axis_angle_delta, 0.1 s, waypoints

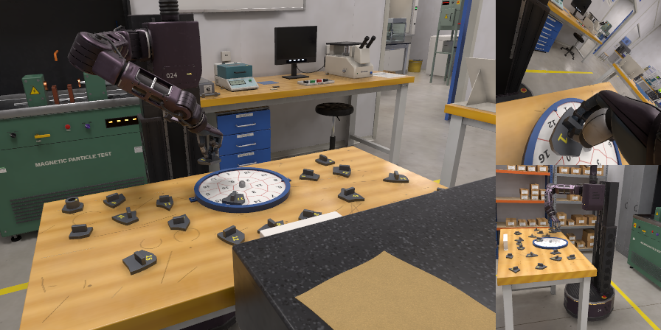R 362 12 111, 0 1 -100, -47 88 1, 6, tips 13 30 104, 20 48 105, 6 48 105, -9 35 47, -18 35 43. Base. Camera 1412 -298 497, -86 36 -36, 40 92 -3

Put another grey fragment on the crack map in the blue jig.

position: -1.3 2.9 -1.7; rotation: -0.03 -0.04 -1.00 8.9; gripper: 0.0; thumb: 0.1 1.0 -0.3; index: -0.1 -0.4 -0.1; middle: -0.1 -0.4 -0.2; ring: 0.0 0.0 0.0; little: 0.1 -0.1 0.0
base: 0.0 0.0 0.0
